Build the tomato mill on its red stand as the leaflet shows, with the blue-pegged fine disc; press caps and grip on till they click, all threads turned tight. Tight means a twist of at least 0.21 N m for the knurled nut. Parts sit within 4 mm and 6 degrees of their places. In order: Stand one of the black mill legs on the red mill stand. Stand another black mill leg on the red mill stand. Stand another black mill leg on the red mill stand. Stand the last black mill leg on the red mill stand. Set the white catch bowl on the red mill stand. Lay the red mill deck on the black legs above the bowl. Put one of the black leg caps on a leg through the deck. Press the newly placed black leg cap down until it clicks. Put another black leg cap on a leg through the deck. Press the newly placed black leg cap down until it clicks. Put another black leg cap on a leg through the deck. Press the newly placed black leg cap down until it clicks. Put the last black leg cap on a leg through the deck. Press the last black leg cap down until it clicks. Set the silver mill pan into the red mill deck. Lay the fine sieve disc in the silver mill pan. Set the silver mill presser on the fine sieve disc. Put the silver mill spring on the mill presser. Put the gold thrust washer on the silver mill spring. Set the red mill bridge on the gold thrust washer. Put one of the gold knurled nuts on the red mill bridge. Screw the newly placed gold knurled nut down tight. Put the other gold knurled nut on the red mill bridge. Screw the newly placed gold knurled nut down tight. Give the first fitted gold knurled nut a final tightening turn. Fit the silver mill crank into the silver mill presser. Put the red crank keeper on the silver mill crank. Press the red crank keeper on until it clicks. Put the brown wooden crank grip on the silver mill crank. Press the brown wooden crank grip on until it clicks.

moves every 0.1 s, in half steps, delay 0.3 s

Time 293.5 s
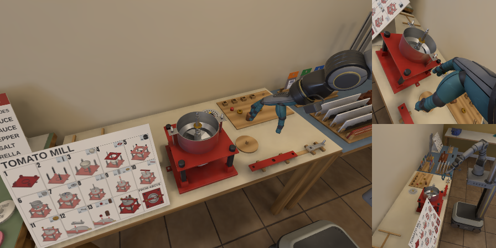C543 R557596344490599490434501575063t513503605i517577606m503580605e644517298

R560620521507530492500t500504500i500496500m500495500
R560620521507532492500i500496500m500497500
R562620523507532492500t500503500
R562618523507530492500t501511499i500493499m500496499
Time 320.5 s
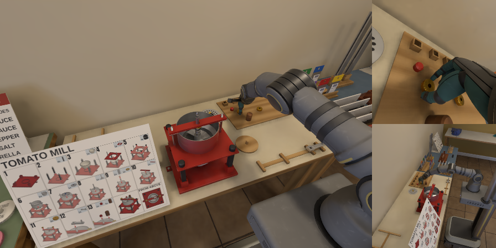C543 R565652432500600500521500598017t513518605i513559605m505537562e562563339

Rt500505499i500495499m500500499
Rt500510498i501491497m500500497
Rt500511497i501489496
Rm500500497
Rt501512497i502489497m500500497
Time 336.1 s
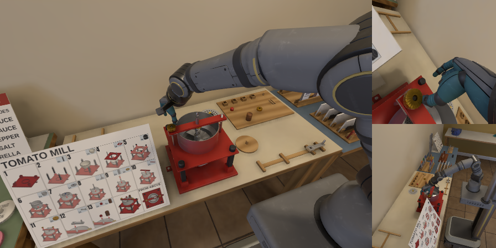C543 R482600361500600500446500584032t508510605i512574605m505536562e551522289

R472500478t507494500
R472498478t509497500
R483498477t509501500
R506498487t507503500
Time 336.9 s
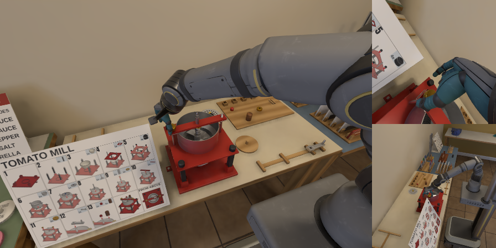C543 R480600354500600500446500584040t515503604i512574605m505536562e550522285

R503498503
hold
hold
hold
R507502492i500498500
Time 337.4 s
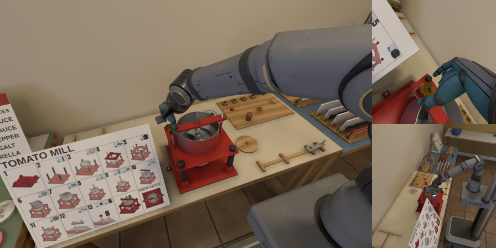C543 R482600354500600500446500584037t513505605i512574605m505536562e551521285

R512504485500494500500t500505500i500496500
R512504485500468500500t500508500i500496500
R510504491498436499500i500496500
R507500498498410499500t500502500i500495500
R504496501499396502500t500498500i500499500
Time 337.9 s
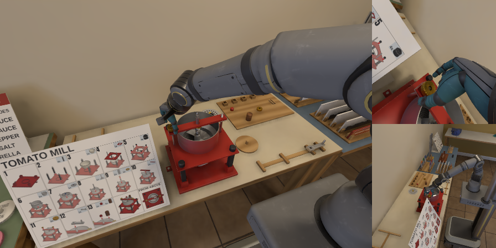C543 R483600352500600500443500582032t513509605i513570605m505536562e553520285

R499492502501388503500t501509499i501490499m500500499
R499490502501382504500t500502500i500499500m500501500
R497490501501376504500t500510498i501489498m500500499e517534593
R499492502498372506500t499497500i500503500m500500501e499548589
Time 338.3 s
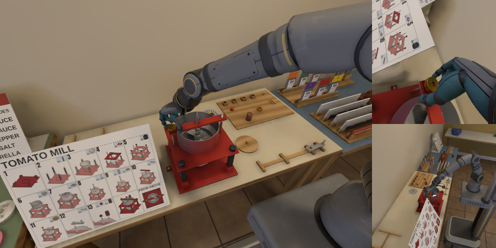C543 R484601352502600500410502544027t513512605i513566605m505536562e562518300

R499494502498370506500t499497500
R502496501497370503500
R504498501497384501500
R506500502497422501500
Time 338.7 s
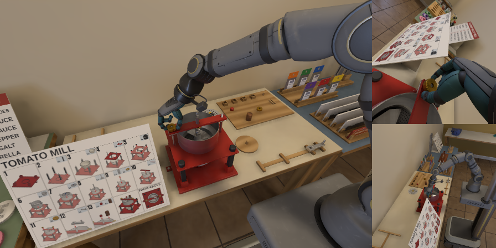C543 R483600352501600501402501478022t513515604i513563605m505536562e564524313

hold
hold
R504500501500496500500
hold
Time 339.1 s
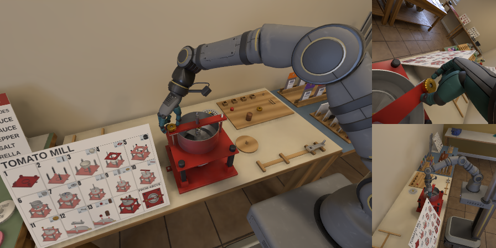C543 R484600352500600500425500434025t512513605i513565605m505536563e559534322

hold
R502498501t500503500i499499500
Rt500506500i499495500
Ri500495500
Rt500505500i500495500
Rt500505500i500495500
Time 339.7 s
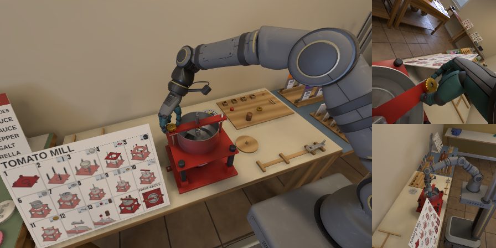C543 R484600352500600500426500432024t512514605i513565605m505536563e559534323

hold
Rt500505500i500495500
Rt500501500i500499500
Rt501505499i501496499m500500499
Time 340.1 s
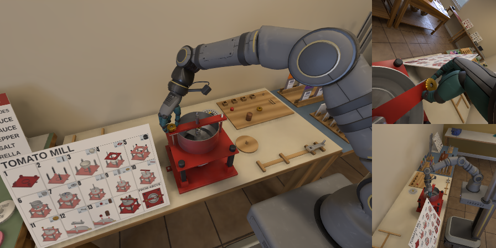C543 R484600352500600500426500432015t513520605i512559605m505536563e559534323

Rt501509498i501492498m500500497
R500498500500502500500t501512497i501489497
R500498500500532500500m500500497
R500498500500572500500t501512497m500500497
R500498500500608500500i502490498
R502498501500628500500m500500497
R502498501499634502500
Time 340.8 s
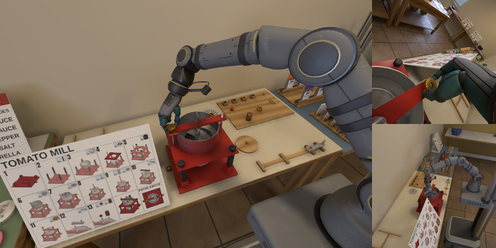C543 R484600352500600500422500438012t512522605i512557605m505537559e561531321

R503500503500636500500
R503500503499630502500m500500498
R501500503499624502500
R501500503501618503500
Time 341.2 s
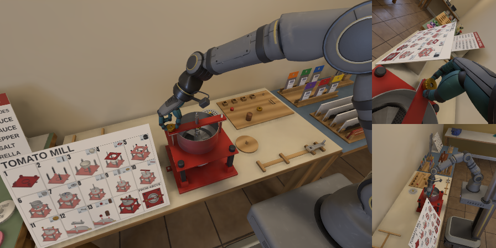C543 R484600352501600500400501500012t512522605i513556605m505537556e565520308

R499500502502614501500t503512497m500501498
R501498503502614501500e421530379
R501498504503620499500
R501496504504628499500
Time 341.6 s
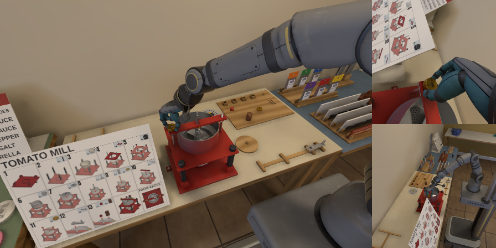C543 R484601352500600498422501562012t512522605i514557605m505537554e559518292

R501494504505634498500
R499496502505630498500
R500496500505596498500
R502498501
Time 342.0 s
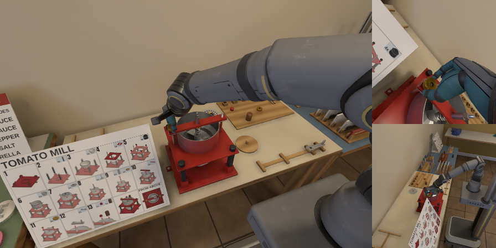C543 R484601352499600497476502597013t513522605i514557605m505538553e544527277

hold
hold
hold
R501498503500502500500
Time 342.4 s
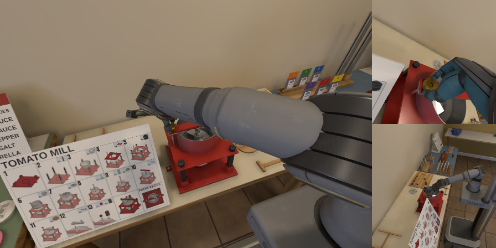C543 R484600352499600500525500597013t512522605i513557605m505538553e536536274

hold
hold
hold
Rt501506499i500495499
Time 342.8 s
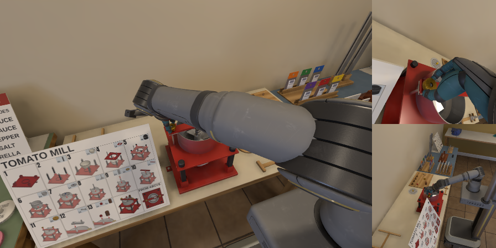C543 R484600352500600500527500596013t513522605i513557605m505538553e536536274

R501496503t499500500i500499500
Rt500499500i500501500
Rt500499500i500502500
Rt501499500i501503500
Rt501498500i500503500
Rt501492499i500508500m500499503
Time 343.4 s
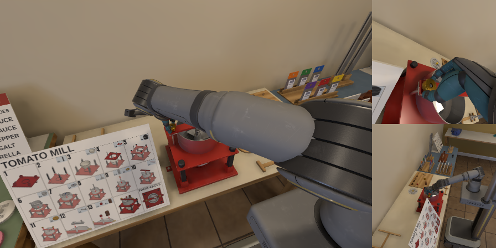C543 R484600352500600500527500596016t512519605i513558606m505538553e536536274

Rt501490499i499508500m500499506
Rt500493500m500499507
Rt500498500m500500505
R502492501t500499500i500503500m500500504
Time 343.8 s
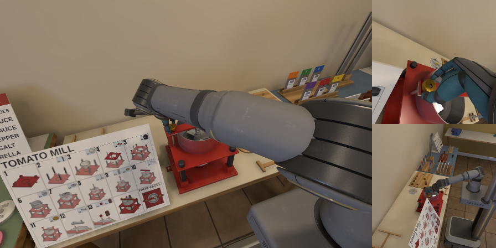C543 R484600353500600500527500596025t513513604i513565606m505537556e536536274

R506472502t500499500
R511446506
R520420515
R536404530
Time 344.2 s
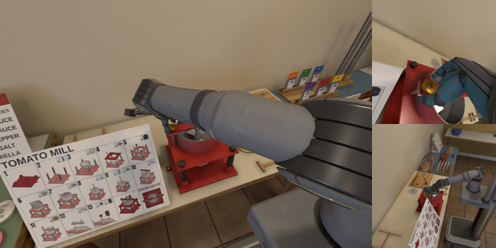C543 R484599352500600500527500596030t513510604i513569606m505536562e536536274

R561408551500498500500
R585422567
R601444582
R610468587
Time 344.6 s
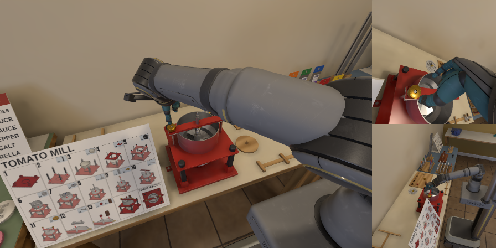C543 R488586356499600500527500596031t513509605i513570606m505536562e541530276

R611496589500498500500
R611522589
R608546586
R605562583
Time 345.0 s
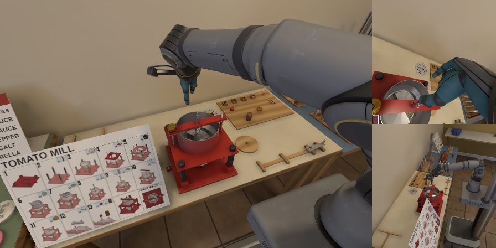C543 R505579368499600500526500597031t513509605i513570606m505536562e548523280

R601572580500498500500
R600576579
R600578579
R598578578
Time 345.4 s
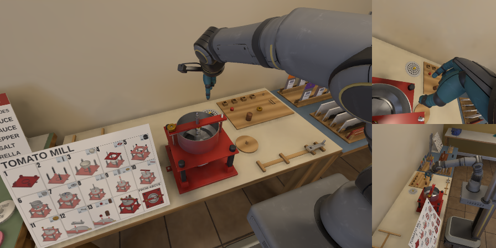C543 R521587381499600500525500597031t513509605i513570606m505536562e551522286

R598578578
R598578578502498501500
R598578578
R598578578
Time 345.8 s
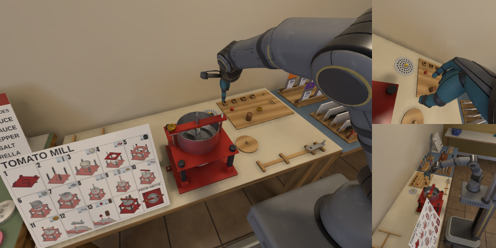C543 R537600393500600500524501597031t513509605i513570606m505536562e551524297

R598578577500498500500
R598578577
R598578578
R598578578
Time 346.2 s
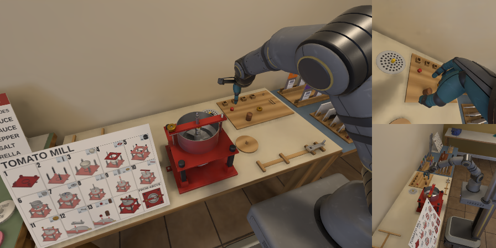C543 R552612405500600500523500597031t513509605i513570606m505536562e554528310

R598578578502498501500
R598578578
R596580578
R595578575501498503500
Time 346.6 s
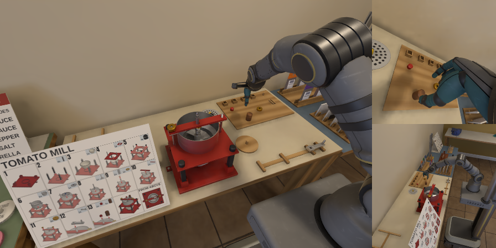C543 R567625417500600499523501597031t513509605i513570606m505536562e562535325

R588572571
R580562562
R561550549
R544536537
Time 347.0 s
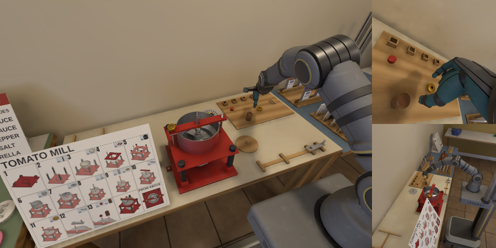C543 R583637428500600500522500598031t513509605i513570606m505536562e574547337

R524520521
hold
hold
hold
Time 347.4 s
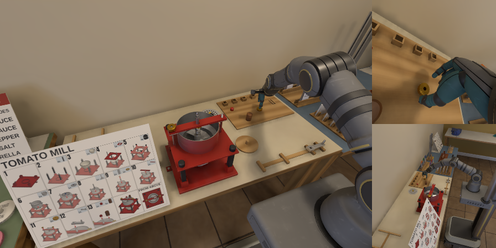C543 R591644435499600500521500598031t513509605i513570606m505536562e581556343

R500500500
hold
hold
R498500499
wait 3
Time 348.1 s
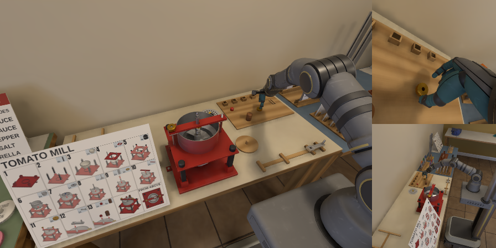C543 R592644435499600500521500598031t513509605i513570606m505536562e581556343

R504514501t500502500
R506530500499498497500t500505500i500496500
R506540500t500505500
R504538499t500505500i500495500
R502528501t500504500i500495500
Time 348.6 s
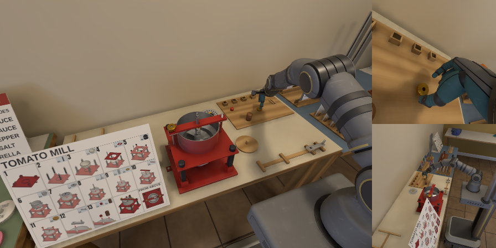C543 R592645435499600500521500598031t513510605i513570606m505536562e582558343

R503520499t500504500i500494500
Rt500504500i500494500
R500504500t500504500i500494500
Rt500504500i500494500
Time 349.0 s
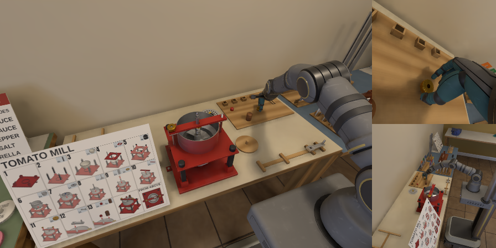C543 R592651435500600499521500598022t513515605i513563606m505536562e582561344

Rt500504500i500494500
Rt500502499i500496499
Rt501507499i501493498m500500499
Rt501511497i502489496m500500497
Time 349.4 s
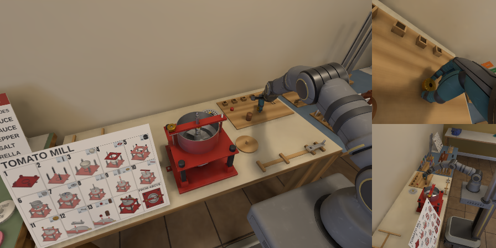C543 R592652435500600500521500598016t513519605i513558606m505536562e582562344

hold
Rt501512497i501489497m500500497
Rm500500497
R501490498
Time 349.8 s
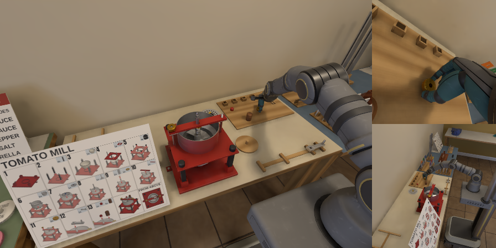C543 R592652435500600500521500598014t513519604i513556605m505536560e582562344

R498478495500498500500m500500497
R489458488500494500500
R476440472500486500500
R459426454500476500500t500511498m500500498
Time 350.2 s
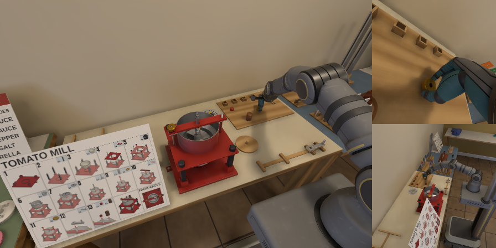C543 R592652435500600500521500598014t513520604i513556605m505536557e582561344

R442422435500466500500
R430422421497458501500
R423424412497452501500m500501499
R418424408497450501500
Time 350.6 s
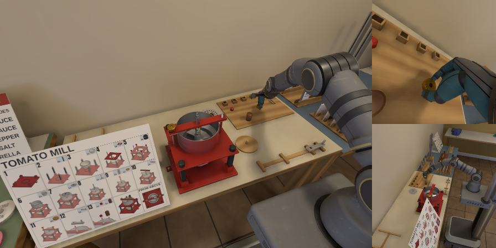C543 R588643431501600500513500599014t513520604i513556605m506537554e582548340

R418426406497450501500
R416426405498450499500
R418428406498450499500
R416428405498450499500
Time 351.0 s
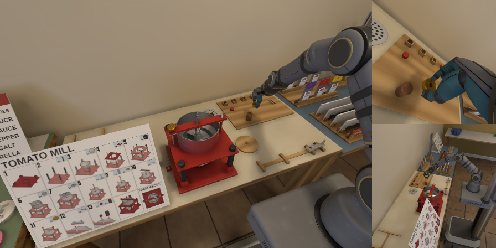C543 R576631418500600500488500599014t513520604i513556605m506537553e588533330

R418430406496450501500
R418430408496448501500
R418430408496448501500
R418430408497450501500
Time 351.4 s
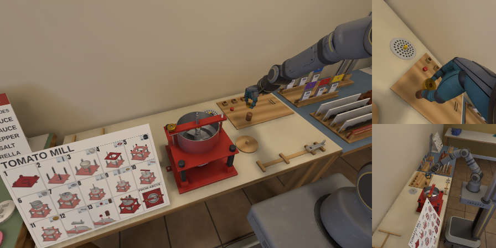C543 R562620403501600499462501593014t513520604i513556605m506537553e592523320

R418430408497450501500
R418430408497450501500e497470442
R418430408497450501500
R419436410497452501500
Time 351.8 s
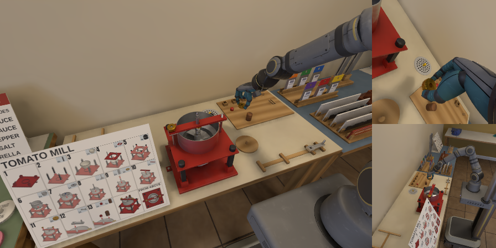C543 R549609389501600498439502579014t513520604i513556605m506537553e594517311

R425444417496454501500
R438456430496462501500
R453466446497470501500
R468478464497480501500
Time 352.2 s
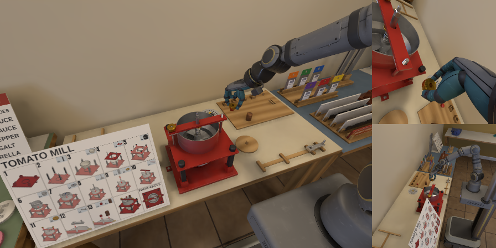C543 R536599375502600498420502560014t513520604i513556605m506537553e592513302

Rt499511497
hold
hold
hold
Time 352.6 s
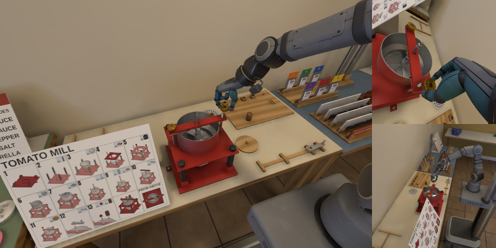C543 R528593366502600497412503547014t513520604i513556605m506537553e591512299

hold
R499506502501500503500
R497512501503500503500
R497518501
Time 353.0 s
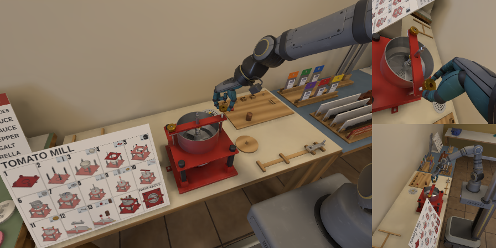C543 R528593366502600497411503546014t512520604i513556605m506537553e591512299

R499520502
R500518500501500503500
R502516501
R502514501
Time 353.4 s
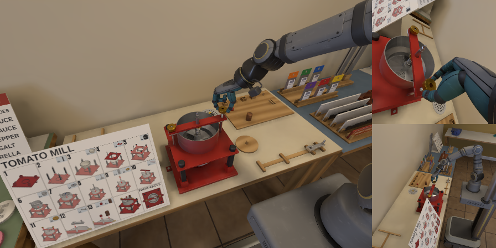C543 R527596366501600498411501546014t512520604i513556605m506537553e591513300

R502514501
hold
hold
hold
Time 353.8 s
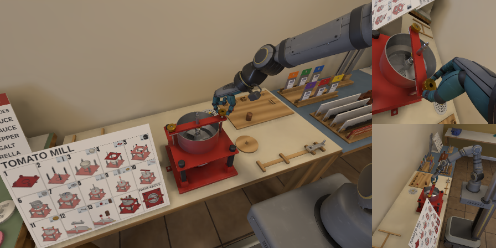C543 R527598366500600498411501546014t512520604i513556605m506537553e592513302

hold
Rt500505499i501494499
R499498502t501500500i500499500
Rt500499500i500501500
Rt500499500i500502500
Rt500498500i500502500
Rt500498500i500503500
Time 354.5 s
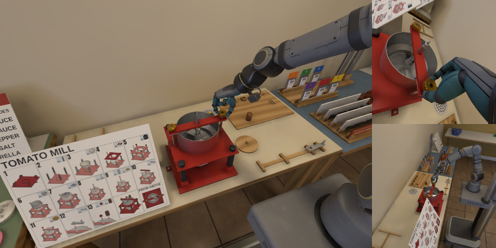C543 R527599366500600499411500546017t512518604i512558606m506537553e592513302

Rt500491500i500509500m500499503
R502498501t501487500i500514500m500500505
Rt501489500m500500505
Rt501494500m500500505
Rm500500504
Rm500500504
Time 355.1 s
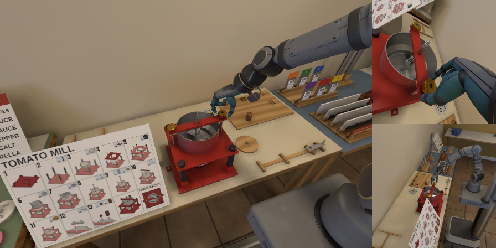C543 R527599366500600499411500546032t512509605i512569606m506537557e592513302

hold
R499500502
R497502503
R495502502
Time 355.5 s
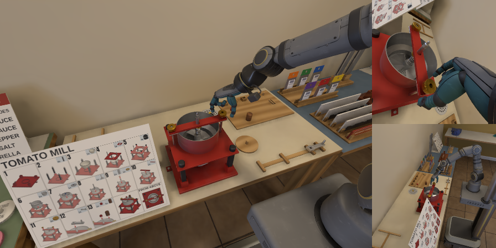C543 R527599366500600499411500546038t513505604i512573606m505537562e592513302

R494502504502500501500
R490504505
R487504508
R489504507503500499500
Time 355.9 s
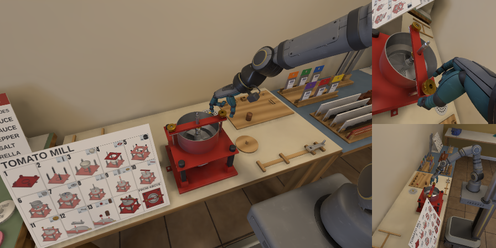C543 R527599366500600499411500546038t513505604i512573606m505537563e592513303

hold
hold
hold
hold
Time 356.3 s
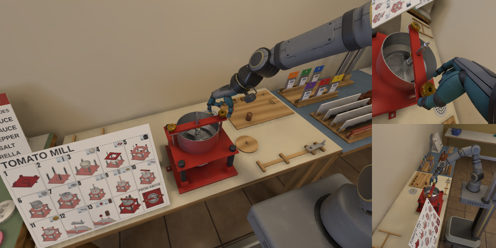C543 R525600367500600500411500546038t513505604i512573606m505537563e592514304

R484500497
R470500494
R460500494
R458500498
R463498508t500503500
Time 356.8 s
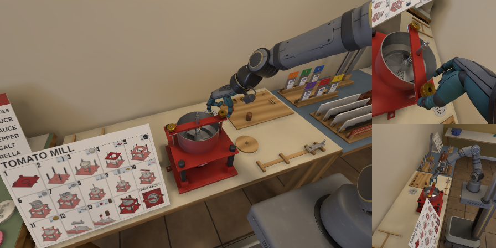C543 R524600367500600500411500546038t513505604i512573606m505537563e591514305

R470498519
R481498531t499507501
R491500537
R506500538t496507500
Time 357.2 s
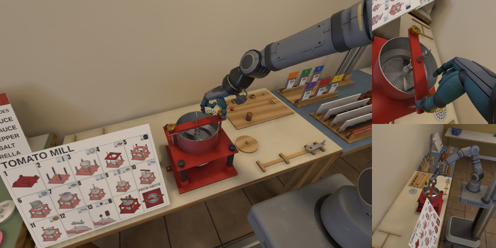C543 R518600367500600500411500546042t514501604i512573606m505537563e588515307

R520500534t494505500
R532500524t492502499
R538502513t492498499
R539500497t493495499
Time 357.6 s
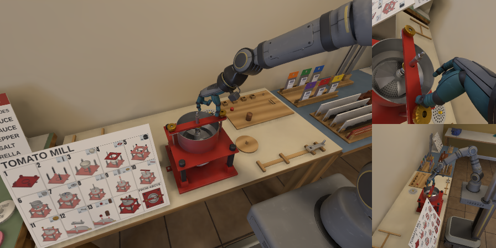C543 R516599371500600500411500546034t518509605i512573606m505537563e588517311

R535500485t496492500
R524500472t499490500
R512502466t502489500
R497502465t504491500
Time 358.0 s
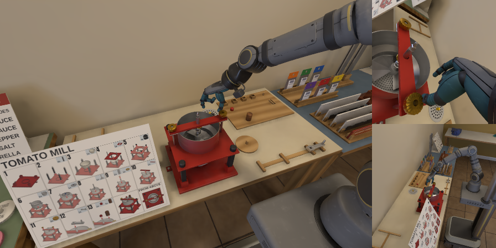C543 R521599373500600500411500546029t508513604i512573606m505537563e590516309

R483500469t506493500
R474500478t508497501
R466500488t510500501
R465498505t509503501
